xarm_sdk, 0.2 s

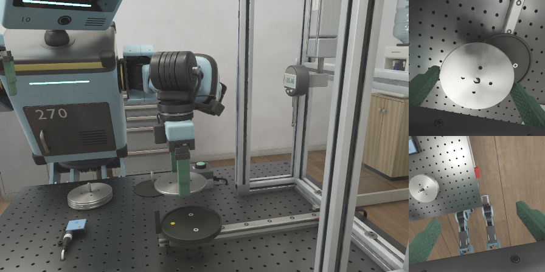R 431 -100 1131, 0 0 -100, 0 -100 0, 110. L 630 301 968, 1 1 -100, 100 0 1, 104. Camera 1193 234 1225, -94 20 -29, 21 98 -2
right.set_servo_cartesian([431.1, -100.4, 1131.2, -180.0, 0.0, -0.1])
right.set_gripper_position(850)
left.set_servo_cartesian([629.7, 300.9, 968.4, 179.2, -0.4, 90.1])
left.set_gripper_position(805)

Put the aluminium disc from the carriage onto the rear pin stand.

right.set_servo_cartesian([430.7, -100.9, 1130.7, -180.0, 0.0, -0.1])
left.set_servo_cartesian([581.6, 288.9, 968.4, 179.8, -0.1, 90.1])
left.set_gripper_position(729)
